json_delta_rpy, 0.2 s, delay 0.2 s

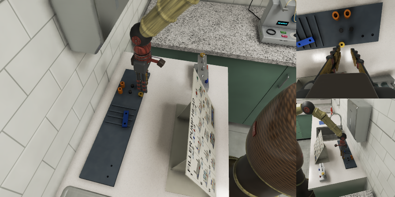R 702 -70 83, -1 0 -100, 2 -100 0, 37. Base. Camera 480 479 779, 21 -56 -81, -94 -33 -1

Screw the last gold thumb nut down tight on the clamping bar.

{"arm": {"position": {"x": 2.0, "y": 2.4, "z": -4.3}}}
